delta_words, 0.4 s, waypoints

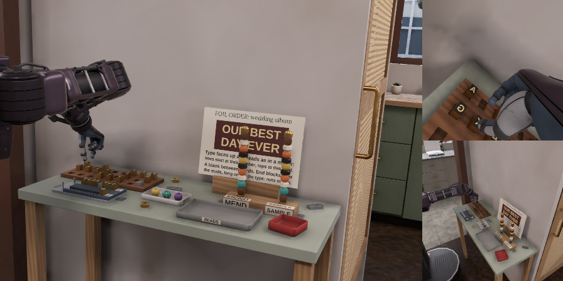R -373 402 1521, 0 100 -1, 40 1 92, 14, tips 13 21 104, 13 58 105, 6 36 62, -8 34 56, -18 33 50. Base. Camera 462, 1 21 98, 100 -5 0

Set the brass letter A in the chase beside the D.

R left 17 down 12 away 42 tipaway 1t500500500i500500500m500500500r500500500l500500500 B500500500
